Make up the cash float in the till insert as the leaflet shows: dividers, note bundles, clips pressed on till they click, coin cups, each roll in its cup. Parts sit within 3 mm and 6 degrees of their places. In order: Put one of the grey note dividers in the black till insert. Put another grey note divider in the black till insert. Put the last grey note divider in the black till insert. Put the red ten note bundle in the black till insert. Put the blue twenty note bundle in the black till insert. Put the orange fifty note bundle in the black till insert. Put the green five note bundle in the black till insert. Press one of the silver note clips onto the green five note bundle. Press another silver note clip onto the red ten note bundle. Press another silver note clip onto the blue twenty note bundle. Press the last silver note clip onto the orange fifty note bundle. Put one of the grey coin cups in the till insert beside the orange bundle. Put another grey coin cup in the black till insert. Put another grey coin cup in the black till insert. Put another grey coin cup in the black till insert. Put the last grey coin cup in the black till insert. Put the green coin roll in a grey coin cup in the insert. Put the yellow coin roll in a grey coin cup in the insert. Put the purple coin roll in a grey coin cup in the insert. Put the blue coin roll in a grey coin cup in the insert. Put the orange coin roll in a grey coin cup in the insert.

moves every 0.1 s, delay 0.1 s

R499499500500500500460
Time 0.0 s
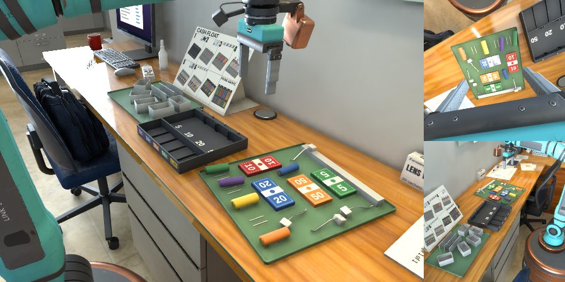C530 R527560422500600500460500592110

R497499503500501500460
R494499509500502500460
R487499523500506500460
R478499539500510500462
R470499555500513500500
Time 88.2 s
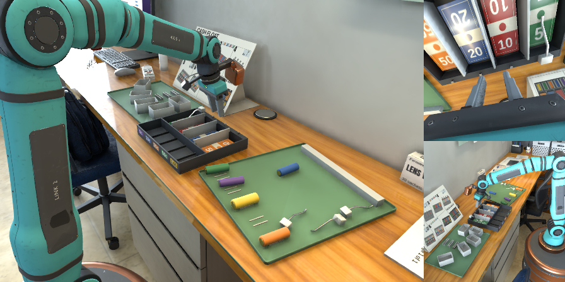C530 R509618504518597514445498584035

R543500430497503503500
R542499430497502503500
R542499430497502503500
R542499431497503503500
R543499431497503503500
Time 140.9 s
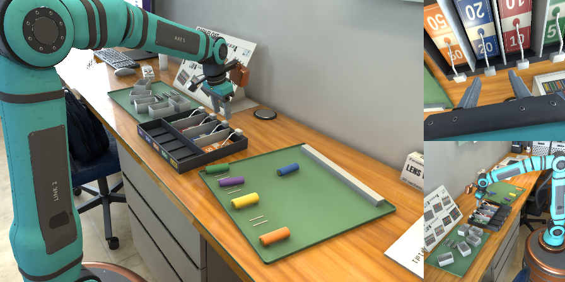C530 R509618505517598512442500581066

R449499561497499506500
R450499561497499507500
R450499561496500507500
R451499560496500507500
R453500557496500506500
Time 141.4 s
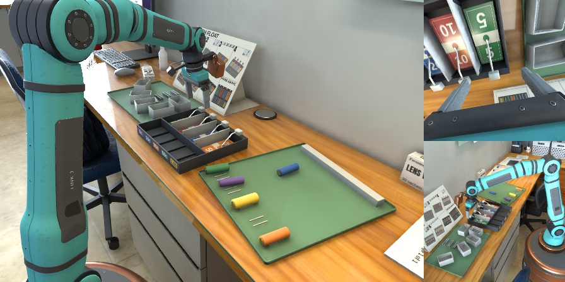C530 R486618533508600505441500581104

R458502551497499505500
R466505540498500504500
R477509526499500503500
R488509514500500502500
R495505505
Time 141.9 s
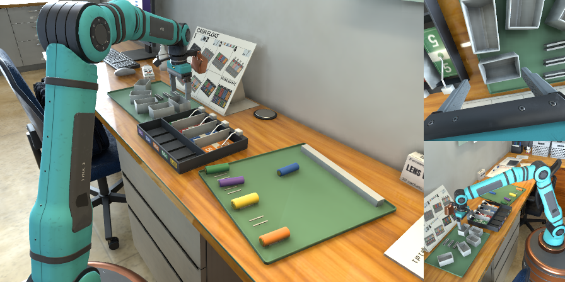C530 R469620554501600500441501581104

hold
hold
hold
R499505500
R499511500
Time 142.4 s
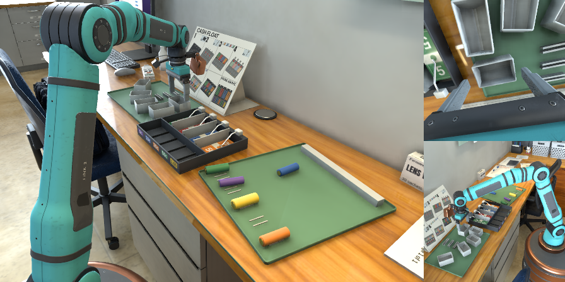C530 R468622555500600500441500581104

R499514500500500501500
R499511499
R499506499
hold
hold
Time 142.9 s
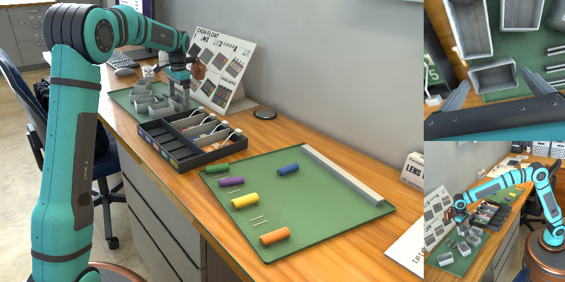C530 R467627556499600500441500581104

R500498499
hold
R500498499501500500460
R500498499501500500460
R500498499500500500460
R499499499500500500490
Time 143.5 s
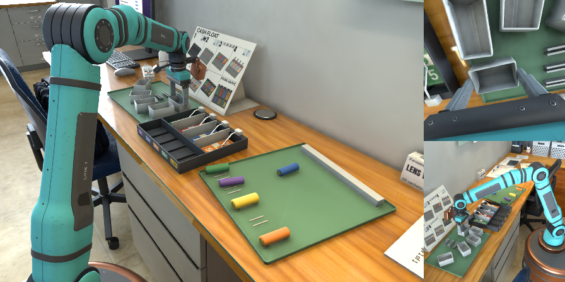C530 R467627556499600500441499581087

R499499499500500500490
R499498499500500500490
R500497499
R500490499
R500481498
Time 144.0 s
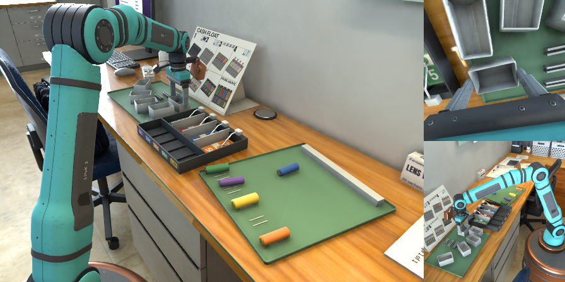C530 R467627556499600500441500581087

R499468498
R499459497500499500500
R501461490500496499500
R503470479500491499500
R506482460500483499500
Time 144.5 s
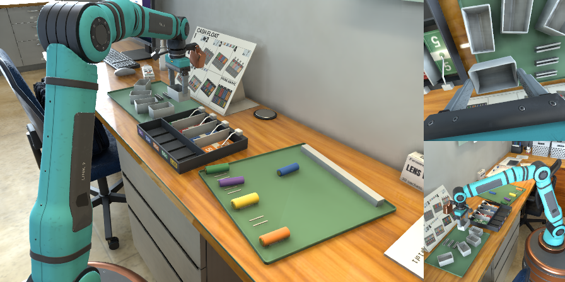C530 R468614554500600500439500579087

R508490443499475500500
R509496430499470499500
R510498425499468499500
R511498424499467499500
R512498424499467499500
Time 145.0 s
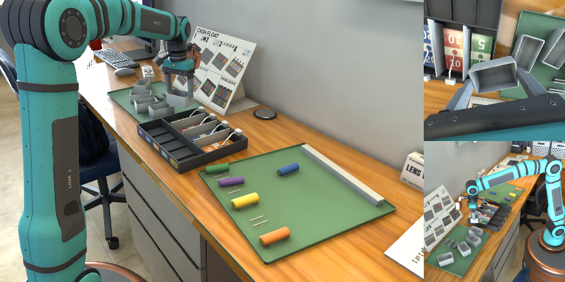C530 R472611527501600500412501548087

R512498424499467498500
R511498424499467498500
R511498424499467498500
R511499424499467498500
R511499424499467498500
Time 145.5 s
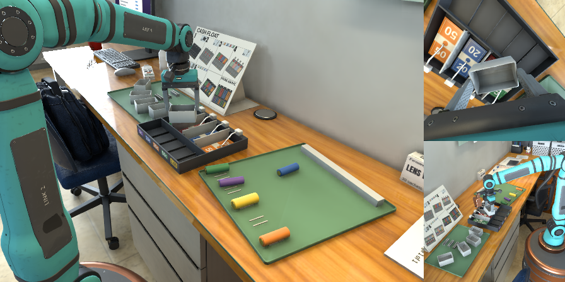C530 R478610494504600500400504497087

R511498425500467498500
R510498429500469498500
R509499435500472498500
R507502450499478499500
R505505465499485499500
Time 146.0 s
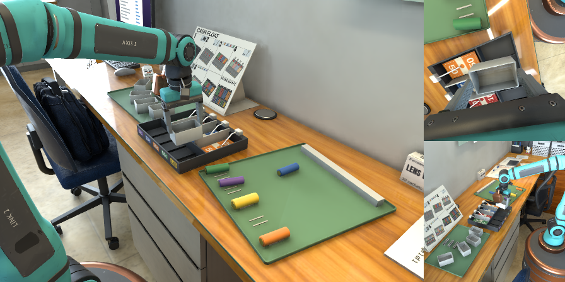C530 R482611462506600503413507451087

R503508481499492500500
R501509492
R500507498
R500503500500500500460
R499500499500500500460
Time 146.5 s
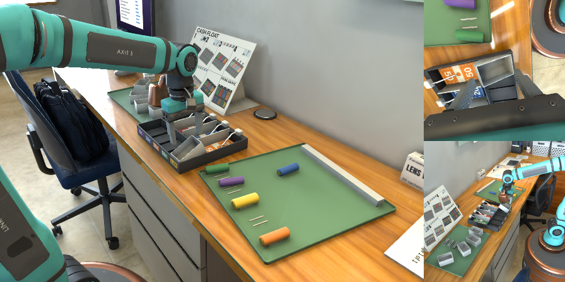C530 R484614455506600503419506442075

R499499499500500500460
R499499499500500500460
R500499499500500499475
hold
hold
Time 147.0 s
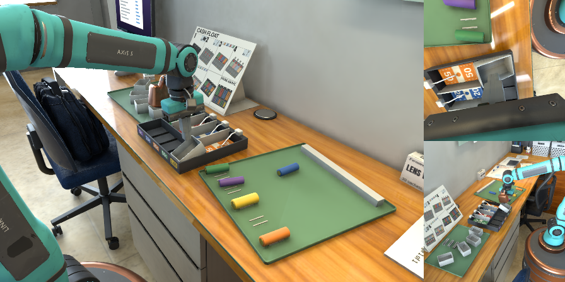C530 R484614455506600503419507442000

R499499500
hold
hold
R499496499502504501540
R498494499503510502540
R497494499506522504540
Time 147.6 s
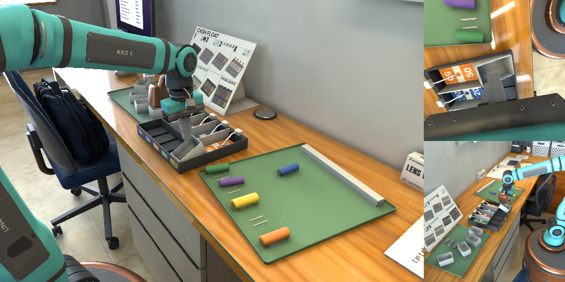C530 R484614455506600503418507443008

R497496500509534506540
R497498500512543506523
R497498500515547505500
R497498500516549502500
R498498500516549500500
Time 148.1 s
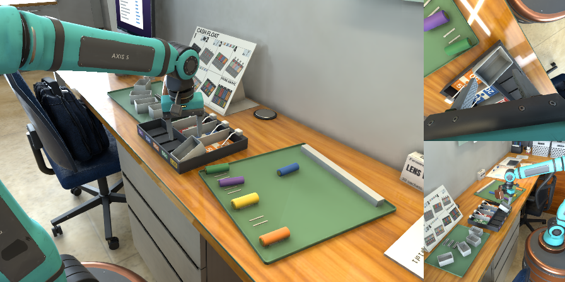C530 R483613456503599515400504492071

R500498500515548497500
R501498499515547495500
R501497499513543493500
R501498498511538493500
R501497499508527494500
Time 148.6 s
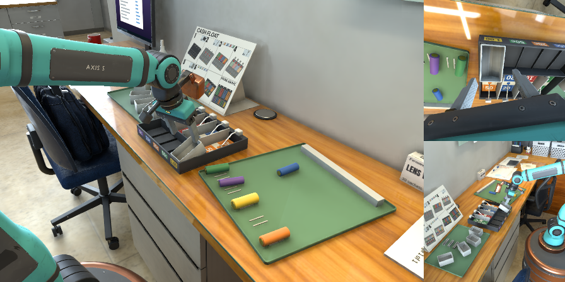C530 R483613455524593529422501562071

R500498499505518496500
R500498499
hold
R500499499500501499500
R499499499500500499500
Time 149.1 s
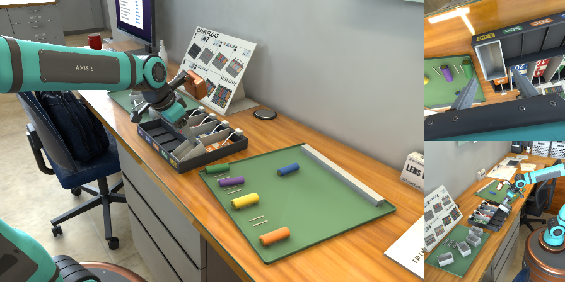C530 R483612455536589527442499581071

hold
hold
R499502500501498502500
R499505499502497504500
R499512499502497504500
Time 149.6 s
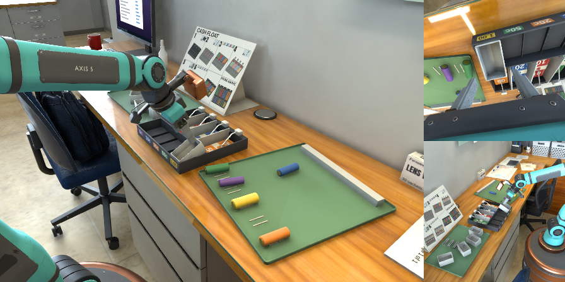C530 R483612455536589528441499581071

R498518499
R499522499
R499521500
R499516499
R499510500
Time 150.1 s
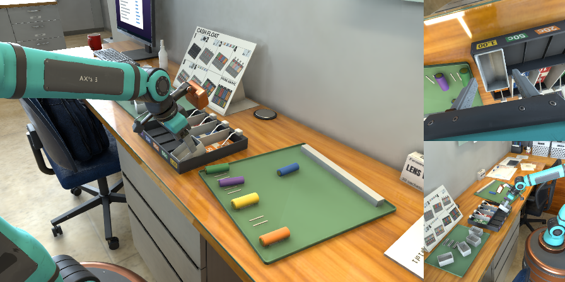C530 R483620455532590530439495579071

hold
hold
hold
R499499499500500500460
R499499499500500500460
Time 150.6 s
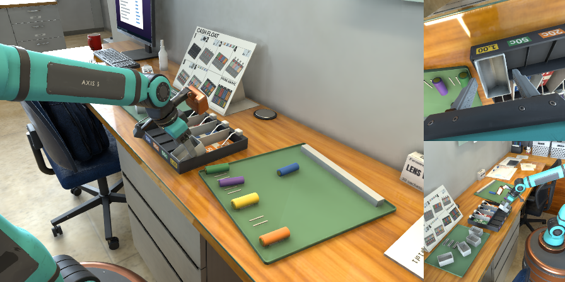C530 R483623455532590530439495579071

R499499499500500500460
R499499500500500500490
R499499500500500500490
R499499500500500500490
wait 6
R499500500
hold
hold
R499491500
R499483500499500501500
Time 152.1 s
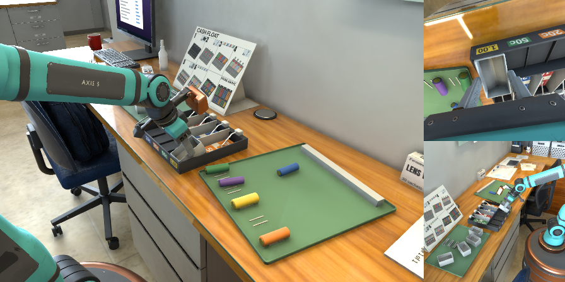C530 R483623455532590530439495579054

R499475500496500504500
R500475501492501509500
R500483501486501515500
R501492502482501519500
R500498502483501518500
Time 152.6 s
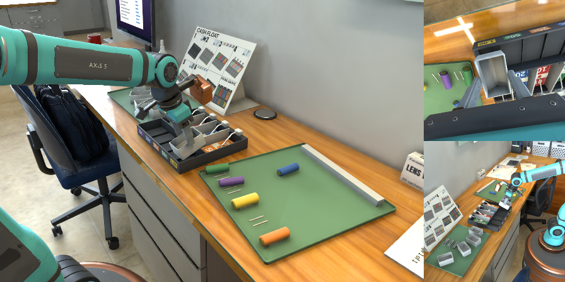C530 R483614455521596519441497580054

R500499501487501513500
R499499500493501507500
hold
hold
hold
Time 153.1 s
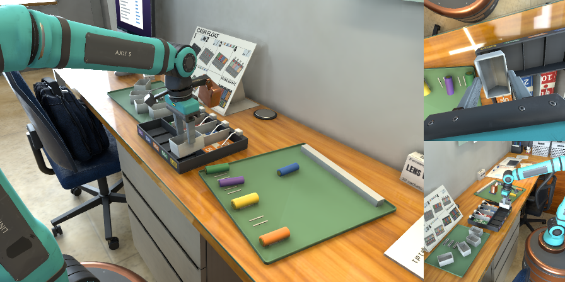C530 R483614456506600504442500581054

R500502499500500501500
R501505499
R501508499500500501500
R500509499
R498506499
R497504498
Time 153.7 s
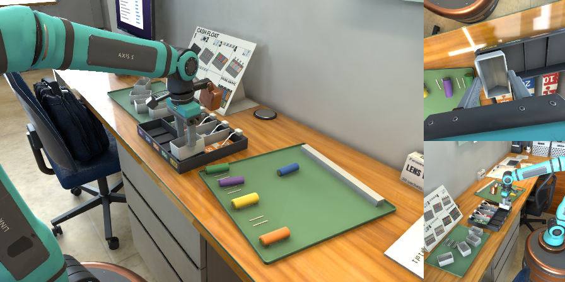C530 R484617456505600504442500581054

R498505498498500502500
R501508499497500504500
R503514499496500505500
R503517499497500504500
R501516498
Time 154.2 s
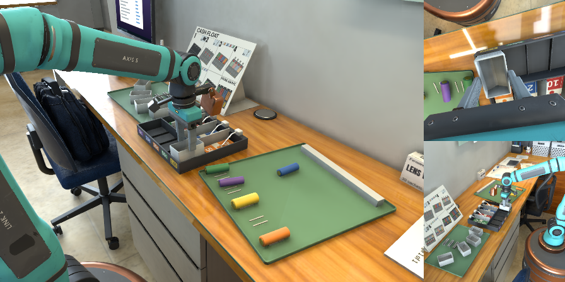C530 R484621456501600501442500581054

R500513498
R500509498
R500506499
hold
hold
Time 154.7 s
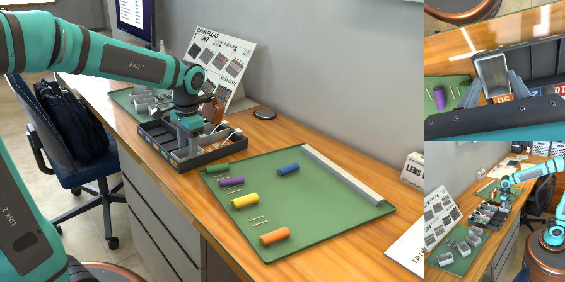C530 R484627456499600500441499581054

R500502499500500500514
R500502499499500500510
hold
R499501499499501499500
hold
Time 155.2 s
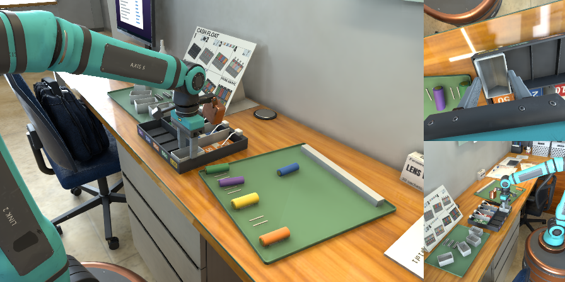C530 R484627456498600500441499581054

hold
hold
hold
R500498499
R500491499
R499483501500499500500
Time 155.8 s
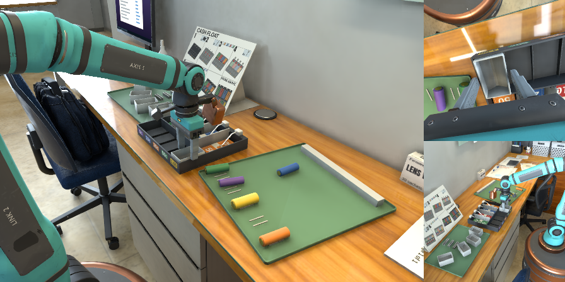C530 R484627455499600500442500582064

R496476508500495500500
R492477520500489500500
R485484538500480500500
R479492555500472500540
R473497568500466500500
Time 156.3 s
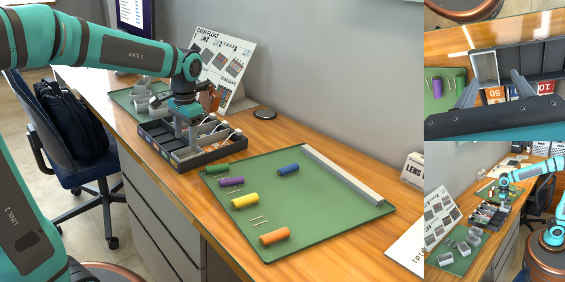C530 R482619462499600500433500574064

R471499573501463500500
R470499575501462500500
R470499575501461501500
R470499576501461501500
R471500576501461501500
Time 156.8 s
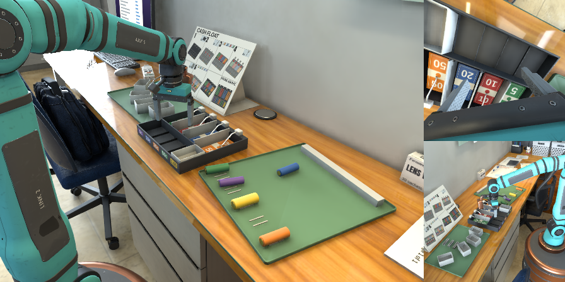C530 R469619494500600499404501526104

R471500575501462501500
R471500574501462501500
R473500568501465501500
R477502559501470501500
R483506542501478500500
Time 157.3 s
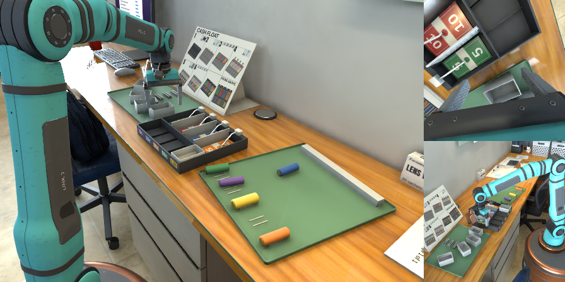C530 R456619527500600499405500468104

R490509526501486500500
R495507512
R498503504
hold
hold
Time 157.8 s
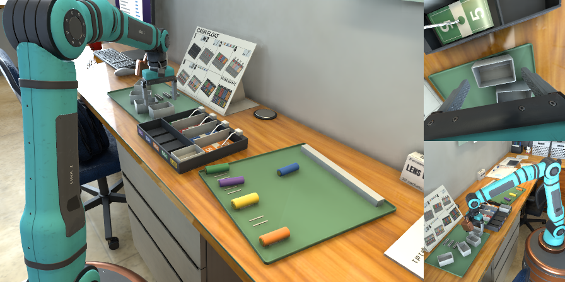C530 R451622539500600499414500448104

hold
hold
hold
R500498498
R501498498
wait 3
R499504499
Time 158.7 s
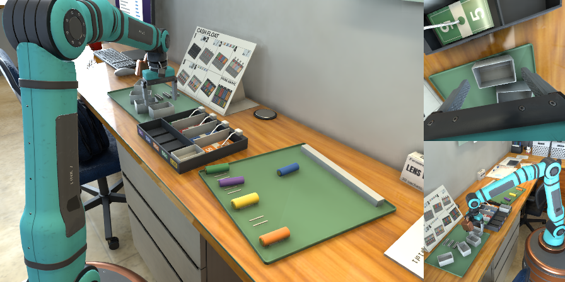C530 R452622539500600500414500448104

R499510499501500500500
R499513499
R499511499
R499506499
hold
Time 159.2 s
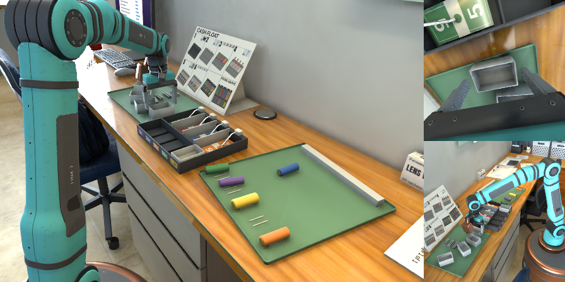C530 R452626539500600500414500449104

hold
hold
R500498499500500500460
R500498499500500500460
R500498499500500500460
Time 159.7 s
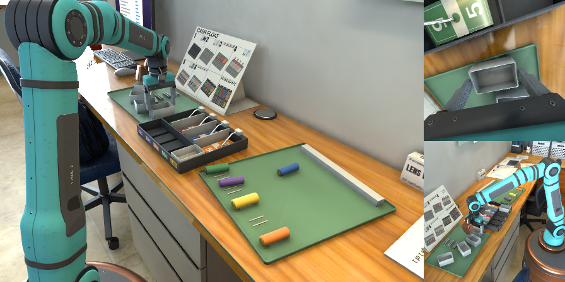C530 R451627539500600500414500448087

R499499499500500500490
R499499499500500500490
R499498499500500500490
R500494499
R500486499
R500474499
R499462498
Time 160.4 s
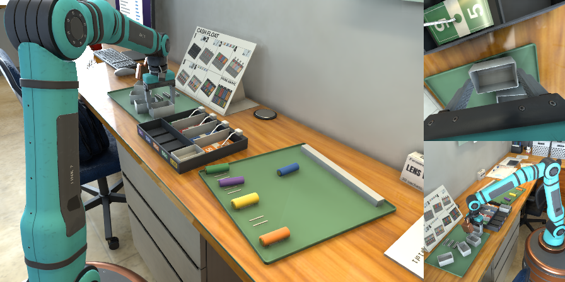C530 R452625539500600500414500448087

R501459494
R504466485
R510477469501499500500
R515488451501498499500
R519494437501498498500
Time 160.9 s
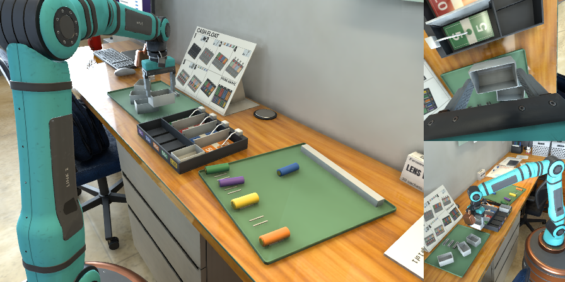C530 R454611533500600501415500448087

R521497429501498498500
R522498427501498498500
R523499425501498498500
R523499425501498498500
R523499425500498498500
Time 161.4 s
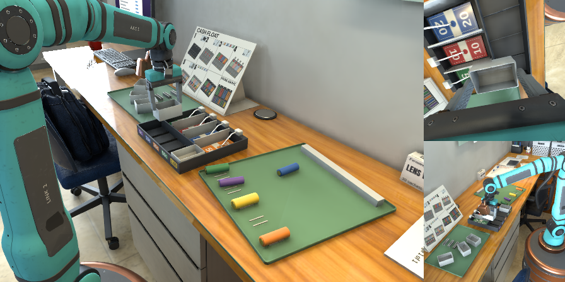C530 R464611501502600503417504445087

R523498428500498498500
R521498432500498497500
R518500443501498498500
R513503457
R508507473500499499500
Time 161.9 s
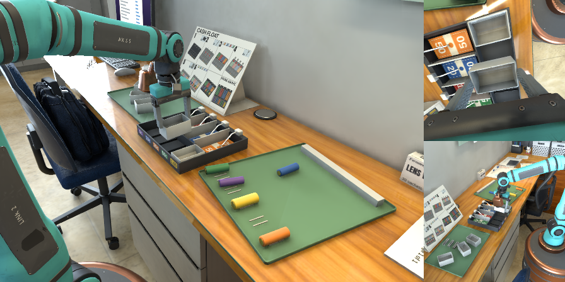C530 R473611472505600505419507442087

R504511486
R501509495
R500505499
hold
hold
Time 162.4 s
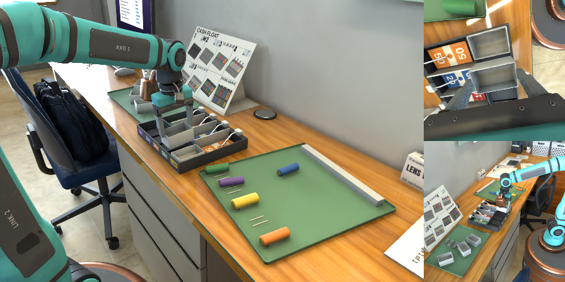C530 R475615467505600505419507442087

R499499499
hold
hold
R499499500
hold
hold
R499499499
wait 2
R500502499
R500505499500500499500
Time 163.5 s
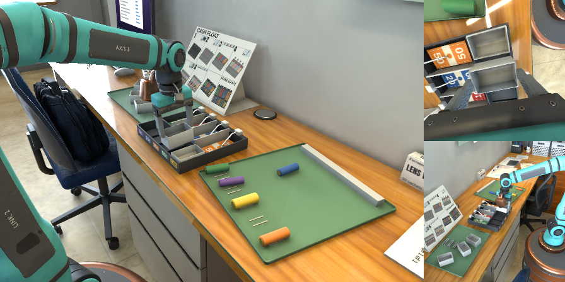C530 R475615467505600505419507442087

R500508499
R499509499
R498507499
R498504498
R499504499498500502500
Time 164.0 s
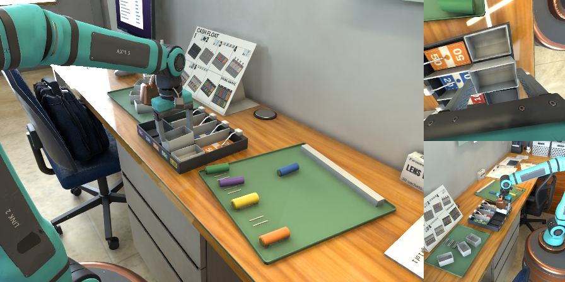C530 R475618467506600505419508442087

R501507499496500503500
R501513500494500503500
R500515500493500502500
R499513500
R500509500
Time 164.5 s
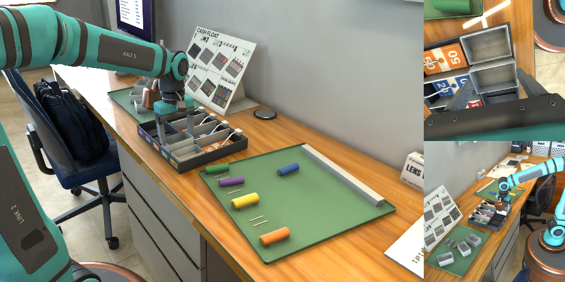C530 R475623467503600498419502442087

R499505500
R499502501
R499501501501500500500
R500502499503500501500
R500504498504500502500
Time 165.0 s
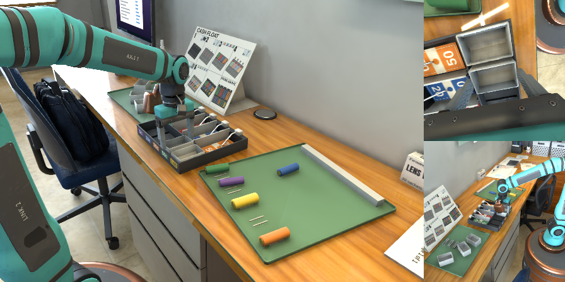C530 R475626468503600496419500441087

R500504498504500502500
hold
R500501499501500501500
hold
hold
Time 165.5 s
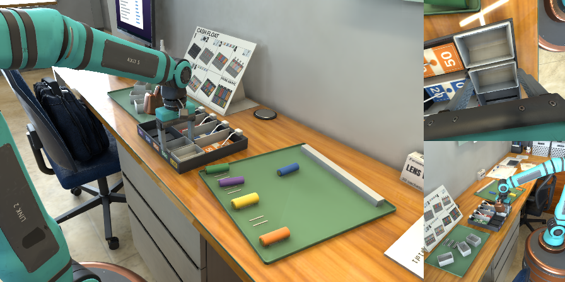C530 R475627467500600500419500442087

hold
R500500499500500500514
R500500499500500500510
hold
hold
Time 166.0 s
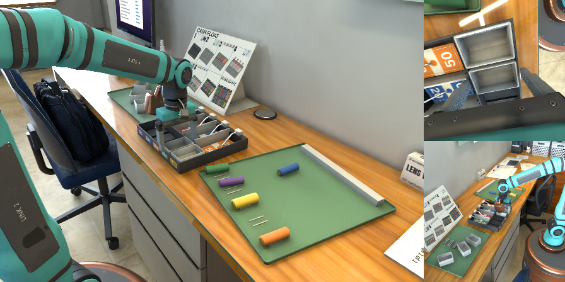C530 R475627467500600500419500442100

R499495499
R499486499
R497479504
R493475512500501500500
R486479528500502500500
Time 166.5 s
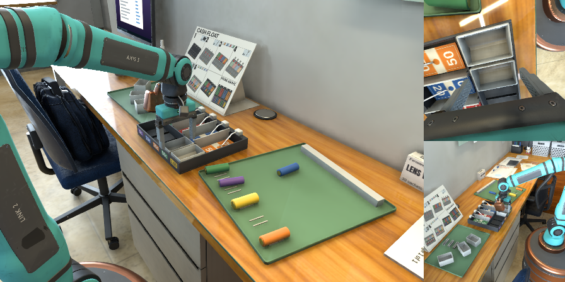C530 R475624468500600500419500442097

R478488545500504500500
R471495560500505500507
R467499569500506500500
R464499573500506500500
R464499574501507500500
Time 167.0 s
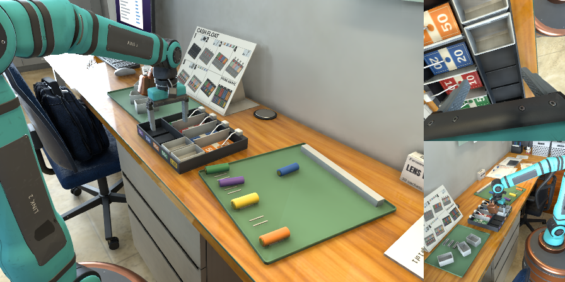C530 R465619488500600500415500447104

R464499573501507500500
R464499573501506500500
R464499573501506500500
R464499573501506501500
R466500569501506501500
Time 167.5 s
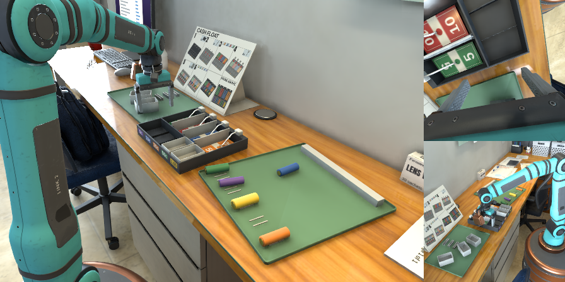C530 R449619521501600499410501456104

R470501563501505501500
R476505550501504500500
R484508534501503500500
R491509518
R496505507
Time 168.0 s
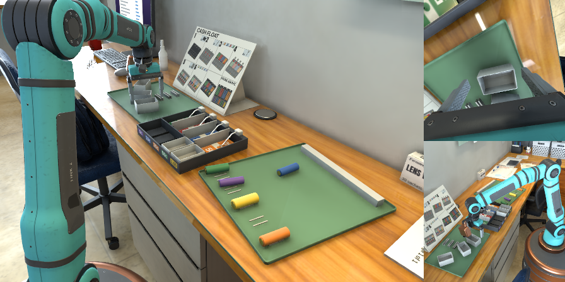C530 R437621547501600499407500463104

hold
hold
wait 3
R500498499
R501497499
hold
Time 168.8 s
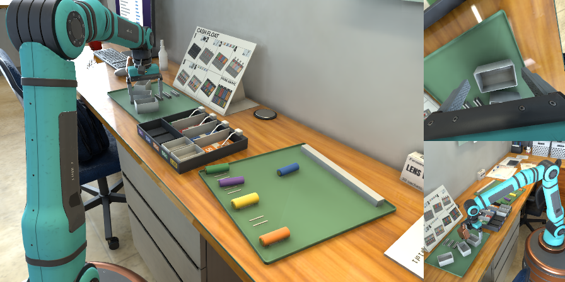C530 R436622549500600500407500463104

R500498499
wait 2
R499504497500499500500
R499510497500498500500
R499513497
R499511498
